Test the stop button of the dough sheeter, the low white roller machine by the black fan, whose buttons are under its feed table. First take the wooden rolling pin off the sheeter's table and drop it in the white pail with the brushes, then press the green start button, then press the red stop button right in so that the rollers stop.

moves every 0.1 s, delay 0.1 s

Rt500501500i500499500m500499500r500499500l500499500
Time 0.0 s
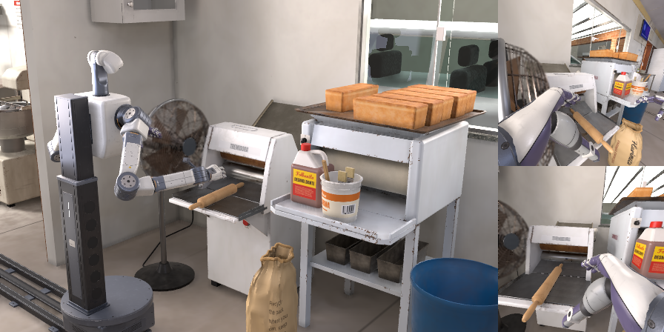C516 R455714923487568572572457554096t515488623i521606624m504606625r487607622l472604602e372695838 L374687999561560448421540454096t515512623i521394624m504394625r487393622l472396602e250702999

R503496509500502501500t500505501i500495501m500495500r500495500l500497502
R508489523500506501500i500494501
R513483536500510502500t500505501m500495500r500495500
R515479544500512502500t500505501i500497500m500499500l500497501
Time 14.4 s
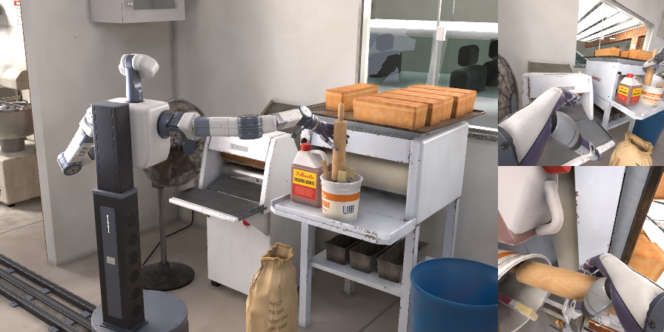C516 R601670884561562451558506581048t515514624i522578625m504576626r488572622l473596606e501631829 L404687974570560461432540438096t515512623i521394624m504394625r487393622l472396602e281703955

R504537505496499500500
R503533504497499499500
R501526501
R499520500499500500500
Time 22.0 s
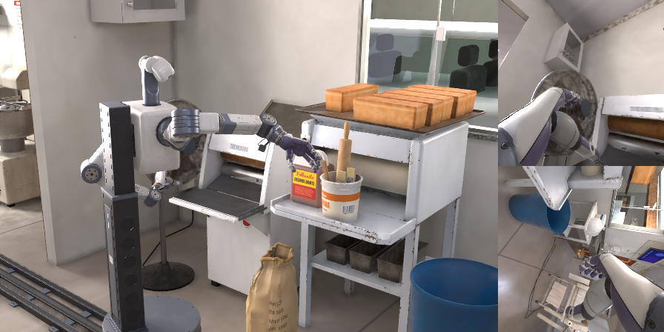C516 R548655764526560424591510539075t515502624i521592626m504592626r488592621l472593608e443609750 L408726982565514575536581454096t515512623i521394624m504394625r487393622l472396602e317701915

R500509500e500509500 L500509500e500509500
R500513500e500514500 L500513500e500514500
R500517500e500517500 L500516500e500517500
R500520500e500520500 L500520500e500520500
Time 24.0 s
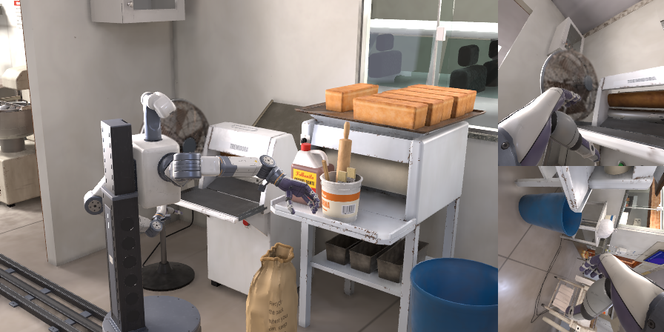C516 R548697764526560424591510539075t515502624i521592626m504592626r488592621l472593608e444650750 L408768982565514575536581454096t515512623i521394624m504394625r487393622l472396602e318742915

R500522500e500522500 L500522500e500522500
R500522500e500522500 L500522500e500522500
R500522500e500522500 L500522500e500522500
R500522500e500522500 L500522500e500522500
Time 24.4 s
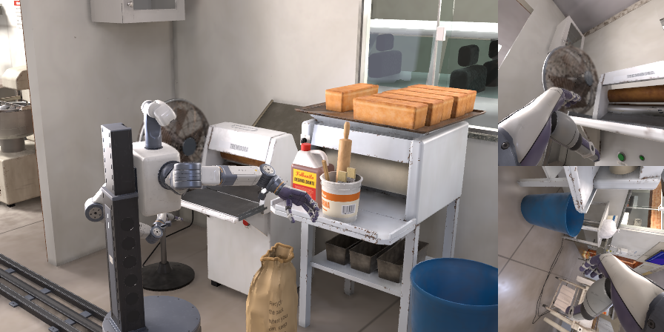C516 R548707764526560424591510539075t515502624i521592626m504592626r488592621l472593608e444658750 L408778982565514575536581454096t515512623i521394624m504394625r487393622l472396602e318751915

R500522500e500522500 L500522500e500522500
R500523500e500522500 L500522500e500523500
R500523500e500523500 L500522500e500523500
R500522500e500523500 L500522500e500523500
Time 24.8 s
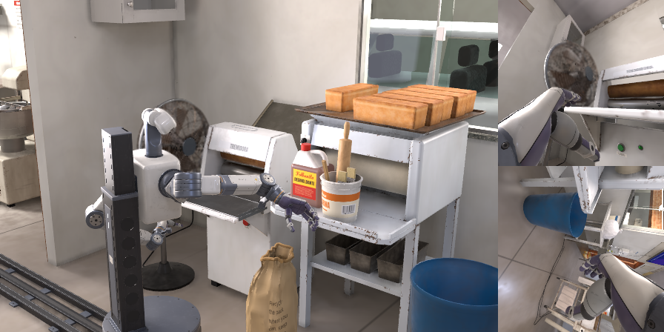C516 R548715764526560424591510539075t515502624i521592626m504592626r488592621l472593608e444667750 L408786982565514575536581454096t515512623i521394624m504394625r487393622l472396602e318760915

R500522500e500523500 L500523500e500523500
R500522500e500523500 L500523500e500523500
R500523500e500523500 L500523500e500523500
R500522500e500523500 L500522500e500523500
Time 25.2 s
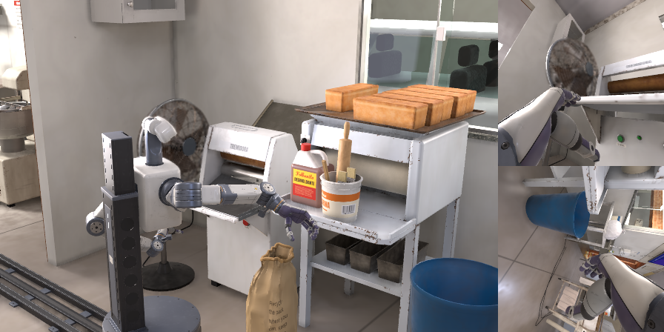C516 R548724764526560424591510539075t515502624i521592626m504592626r488592621l472593608e444677750 L408795982565514575536581454096t515512623i521394624m504394625r487393622l472396602e318769915

R500522500e500522500 L500522500e500523500
R500521500e500522500 L500522500e500522500
R500519500e500521500 L500519500e499521500
R500515500e499520500 L500515500e498519499
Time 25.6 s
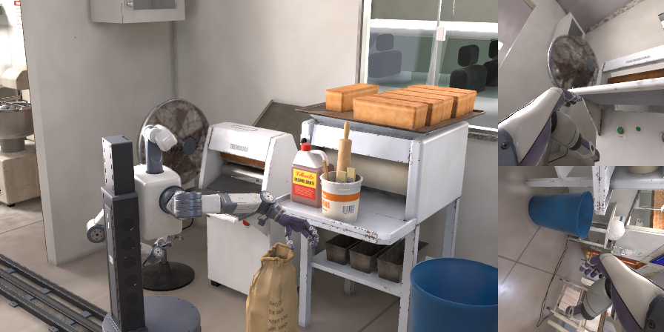C516 R548732764526560424591510539075t515502624i521592626m504592626r488592621l472593608e444685750 L408803982565514575536581454096t515512623i521394624m504394625r487393622l472396602e318778915

R500511500e499515500 L500511500e498514499
R500506500 L500506500e499507500
hold
hold
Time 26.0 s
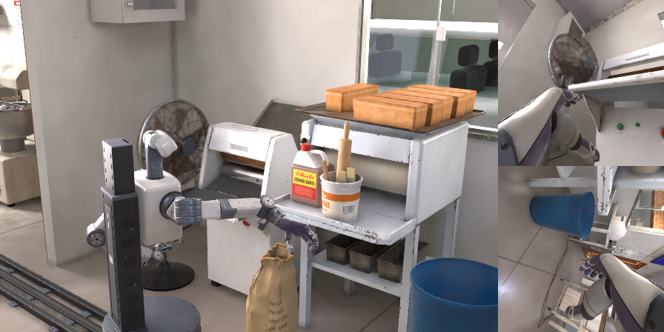C516 R548735764526560424591510539075t515502624i521592626m504592626r488592621l472593608e443689750 L408806982565514575536581454096t515512623i521394624m504394625r487393622l472396602e317782915

L500501500
Lt511493502i500495498m500498500
R500501500 Lt543468499i502485493m500490498r500495498l499499499
Lt559437483i504470481m500476494r498486495l496494496
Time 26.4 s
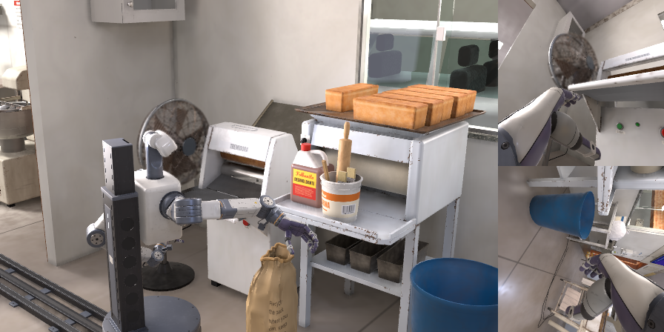C516 R548735764526560424591510539075t515502624i521592626m504592626r488592621l472593608e443689750 L408806982565514575536581454096t532503625i522388622m504390625r487392621l472396602e317782915

Lt544415463i505471479m500462483r496472485l492487490
Lt500415453i504477479m500466480r496470481l491485487
Lt482446468i502490489m501484488l492488488
Lt484477486i501497496m501492492r499493494
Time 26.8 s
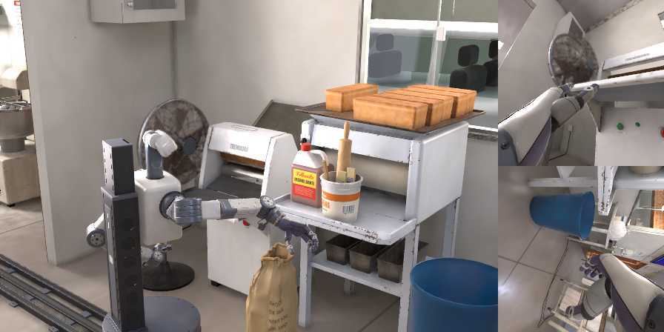C516 R548735764526560424591510539075t515502624i521592626m504592626r488592621l472593608e443689750 L408806982565514575536581454036t567405580i526358599m504351606r483359602l463383592e317782915

Lt492495498i498506506m500501500r499500500
Lt496509507i492531522m499528517r500519513l499500499
Lt490523511i491564526m499582514r503565517l503530514
Lt480536509i494572516m502599475r506594486l512568502
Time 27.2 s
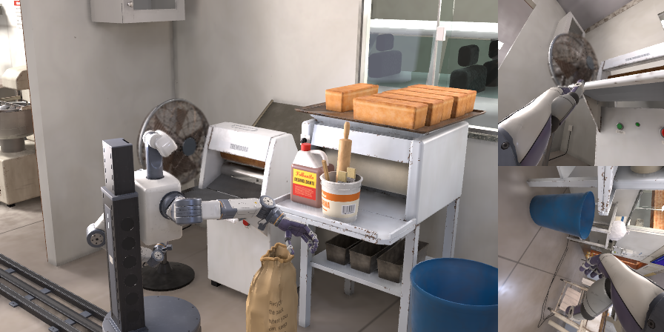C516 R548735764526560424591510539075t515502624i521592626m504592626r488592621l472593608e443689750 L408806982565514575536581454005t555409585i519394624m503386624r484385618l462388597e317782915

Lt469544497i498553502m503571454r506576453l515574472
Lt475531492r503535453l510546457
Lt484520493i500511497l506512468
Lt492505496i500502499m500501494r501502493l503500487
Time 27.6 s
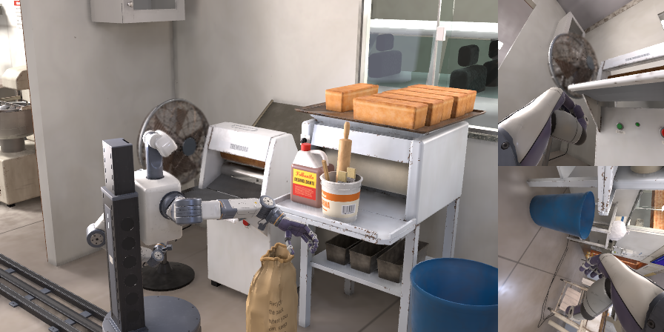C516 R548735764526560424591510539075t515502624i521592626m504592626r488592621l472593608e443689750 L408806982565514575536581454000t524454581i517450625m506457578r490460571l477462562e317782915

L501500501t496502499m500500496r500500495
L508501510t498502500r500499496
L517501522
L526502534
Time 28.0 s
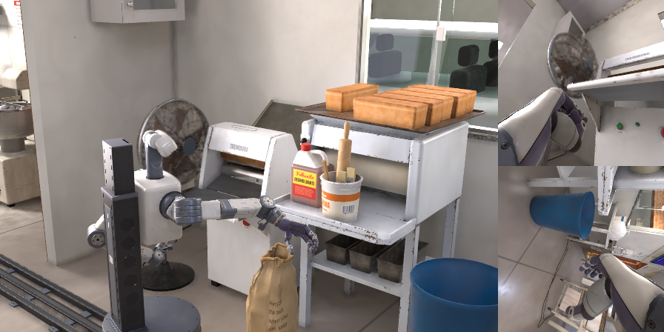C516 R548735764526560424591510539075t515502624i521592626m504592626r488592621l472593608e443689750 L411806986565514575536581454000t522456580i517454624m506457575r490460566l478461560e320784917

L531502541t499500500i500498501
L534502544i500498501
L535502545
L535503545e533519530
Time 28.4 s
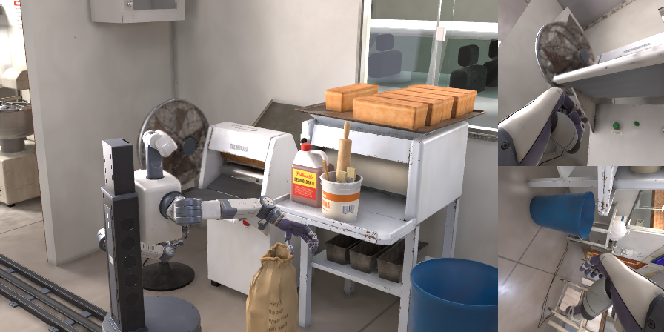C516 R548735764526560424591510539075t515502624i521592626m504592626r488592621l472593608e444689750 L425807999565513575536581454000t521456580i518452625m506457575r490460566l478461560e332793926

L534503544
L534502544
L534502544
L534502543
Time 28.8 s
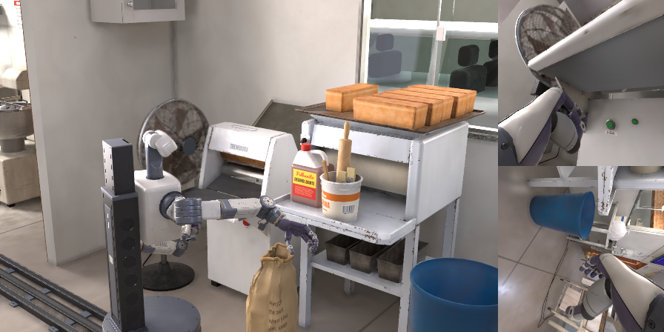C516 R548735764526560424591510539075t515502624i521592626m504592626r488592621l472593608e444689750 L439808999565513575536581454000t521456580i518452625m506457575r490460566l478461560e347799938

L533503543
L534502544
L534502543
L531502539e537495533
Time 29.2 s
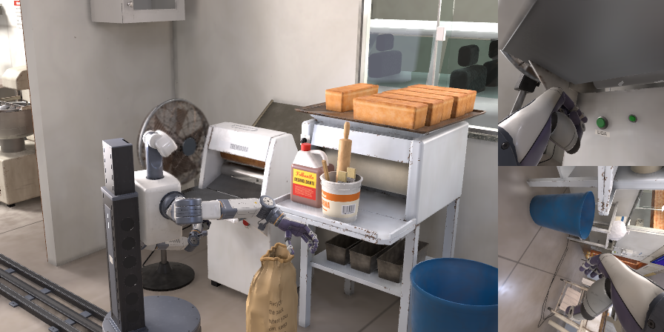C516 R548735764526560424591510539075t515502624i521592626m504592626r488592621l472593608e444689750 L453809999565513575536581454000t521456580i518452625m506457575r490460566l478461560e364801950

L527502534e532493529
L520501526e525493521
L515500517e519495512
L507500509e509497506
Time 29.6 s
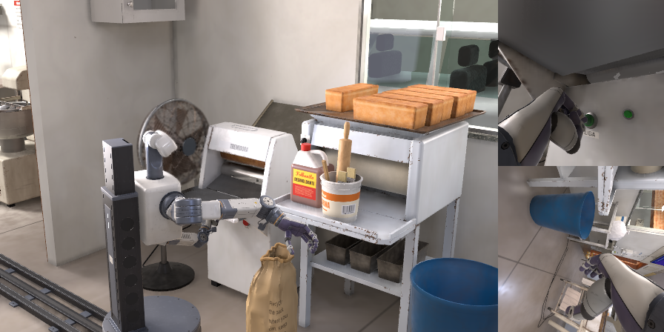C516 R548735764526560424591510539075t515502624i521592626m504592626r488592621l472593608e444689750 L462809999565513575536581454000t521456580i518453624m506457575r490460566l478461560e375798959

Le503499502
L497502495i499497501
L489502484i499496501
L486501470500501500500
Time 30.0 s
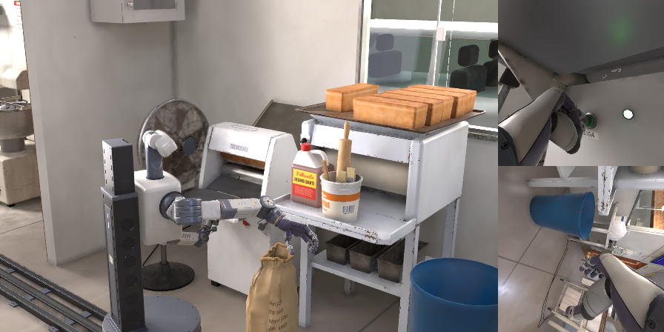C516 R548735764526560424591510539075t515502624i521592626m504592626r488592621l472593608e443690750 L460810999565514575536581454000t521456580i517452624m506457575r490460566l478461560e373799957

L490499461i500499500
L507500460
L523500464i500498501
L529500471i500498501
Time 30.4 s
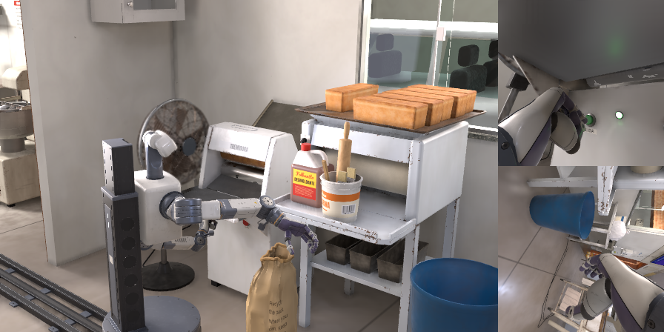C516 R548735764526560424591510539075t515502624i521592626m504592626r488592621l472593608e443690750 L461810999566514574535581453000t521456580i518454624m506457575r490460566l478461560e369802948

L525500478e516502494
L516500487e509500500
Le503499502
hold
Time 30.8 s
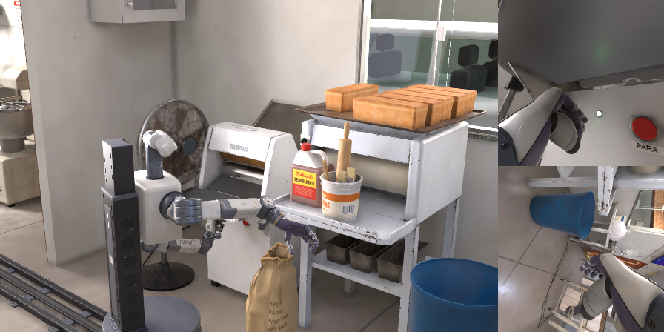C516 R548735764526560424591510539075t515502624i521592626m504592626r488592621l472593608e443689750 L468810999566514574535581454000t521456580i518452625m506457575r490460566l478461560e374802946

hold
L502500498
L511500490e506499503
L523500480e514499501
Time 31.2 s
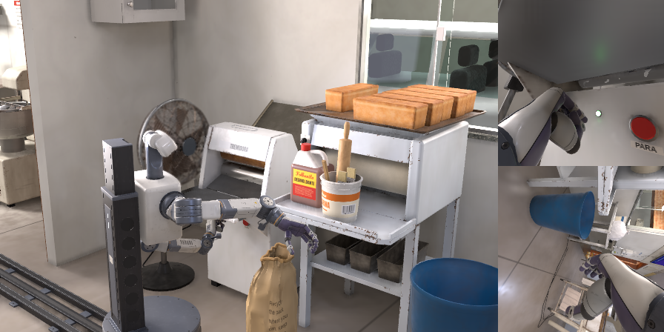C516 R548735764526560424591510539075t515502624i521592626m504592626r488592621l472593608e444689750 L470810999566514574535581454000t521456580i518452625m506457575r490460566l478461560e374802946

L533500473e524500495
L539501470e532501489
L543500480
L542500495
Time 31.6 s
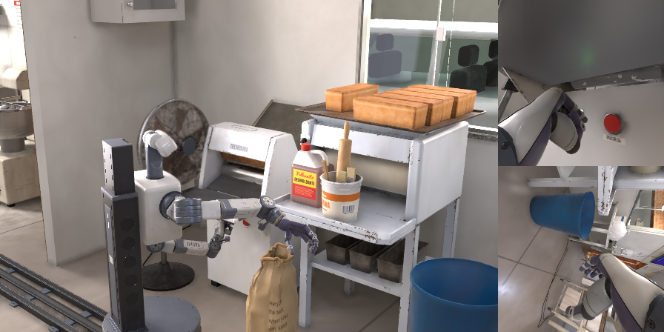C516 R548735764526560424591510539075t515502624i521592626m504592626r488592621l472593608e444690750 L484810999566514574536581454000t521456580i518452625m506457575r490460566l478461560e386802943

L534500510
L524500517
L515500517
L510500513
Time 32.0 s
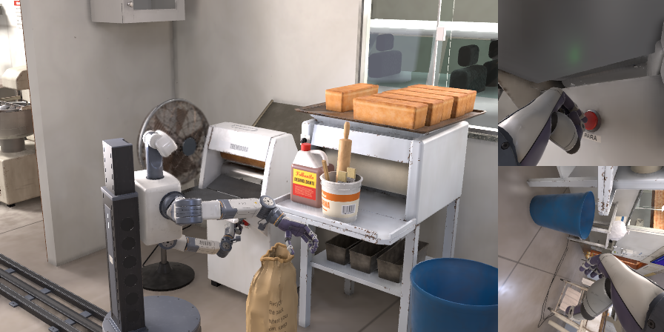C516 R548735764526560424591510539075t515502624i521592626m504592626r488592621l472593608e444689750 L495810999566513574536581454000t521456580i518452625m506457575r490460566l478461560e399798947

L506500508
L503501503
L493501491i499497501
L481501477i499497501
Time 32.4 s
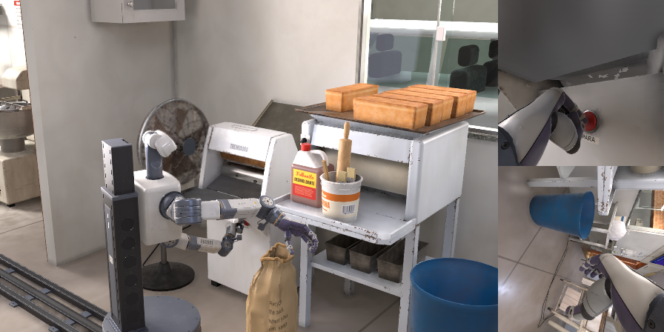C516 R548735764526560424591510539075t515502624i521592626m504592626r488592621l472593608e443689750 L495810999566513574536581454000t521456580i518453624m506457575r490460566l478461560e399798947

L469501463i499498501e459515476
L463500456i500499500e454513475
L460500454i500501500e451508483
L461499454i500499500e451503496
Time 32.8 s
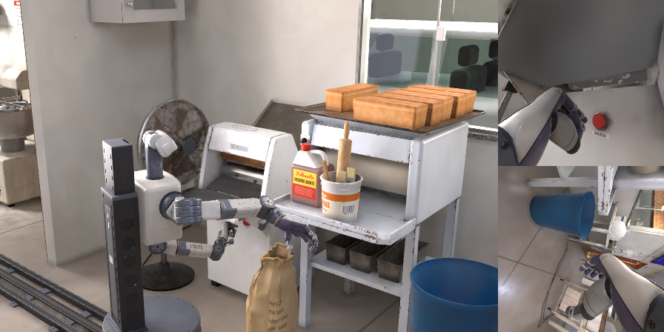C516 R548735764526560424591510539075t515502624i521592626m504592626r488592621l472593608e443689750 L481810999566514574535581453000t521456580i517454624m506457575r490460566l478461560e381803938

L460500454e453500506
L460501453i500499500e457498509
L461501454i500501500e461496500
L462501455i500502499e465496489
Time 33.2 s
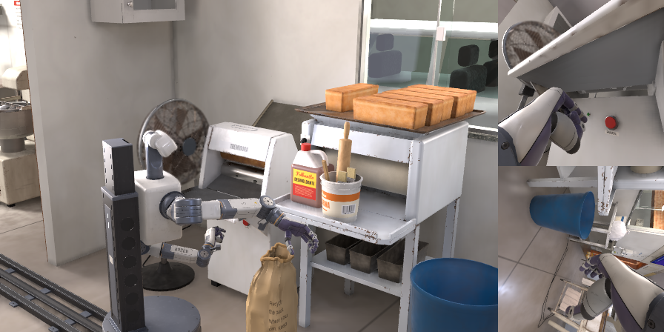C516 R548735764526560424591510539075t515502624i521592626m504592626r488592621l472593608e443689750 L465810983566514574535581453000t521456580i517452624m506457575r490460566l478461560e363803940

L467500461i500501500e471497484
L475500470i500499500e478497487
L485500482
hold
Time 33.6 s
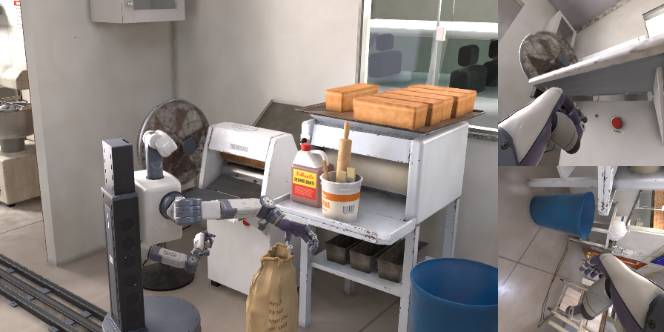C516 R548735764526560424591510539075t515502624i521592626m504592626r488592621l472593608e443689750 L454810971566514574535581453000t521456580i518454624m506457575r490460566l478461560e353801935

hold
Li500498501
hold
Lt500499502i499495501
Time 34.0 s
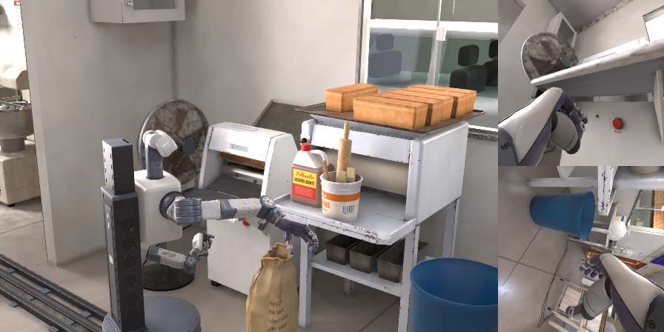C516 R548735764526560424591510539075t515502624i521592626m504592626r488592621l472593608e443689750 L454810970566514574535581454000t521456580i518453624m506457575r490460566l478461560e353801935

Lt499501517i498482504m499499511r500501505l500500501
Lt497518538i498466505m498489532r499498526l501502514
Lt495547540i503449500m498460546r498471551l499490538
Lt496550525i503460498m499441537r498443548l495457546
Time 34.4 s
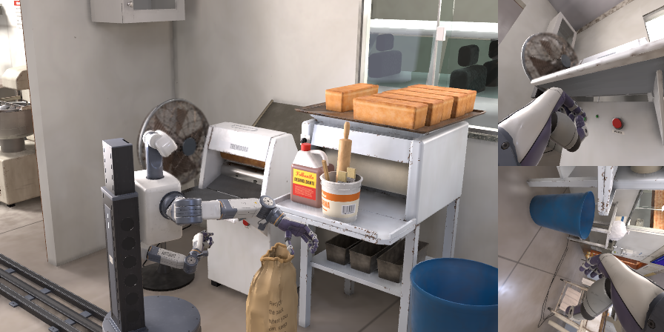C516 R548735764526560424591510539075t515502624i521592626m504592626r488592621l472593608e443689750 L454810971566514574535581454025t518473618i516422629m504445608r489457596l478464578e353801935

Lt498537506i505473496m500450517r499443527l493438527
Lt499517498i503487497m500477502r499461504l496447503
Lm500491499r500483498l500477495
Lr500492498l501492497
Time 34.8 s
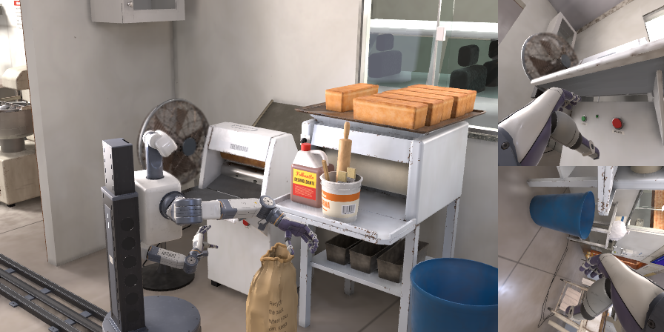C516 R548735764526560424591510539075t515502624i521592626m504592626r488592621l472593608e443689750 L454810971566514574535581454096t515511623i521395625m504397625r488396622l472400604e353801935

Ll500496498
Ll499496498
hold
hold
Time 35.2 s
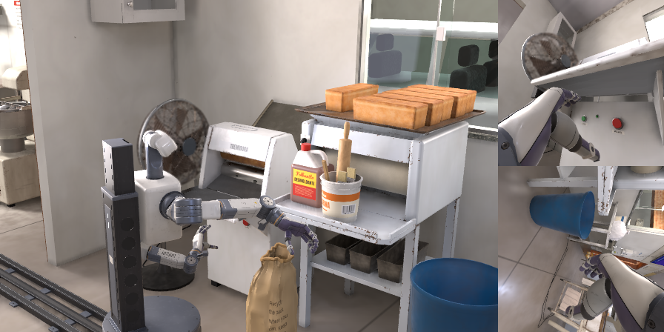C516 R548735764526560424591510539075t515502624i521592626m504592626r488592621l472593608e443689750 L454810971566514574535581454096t515512623i521395624m504394625r488393621l472396602e353801935

hold
hold
hold
hold
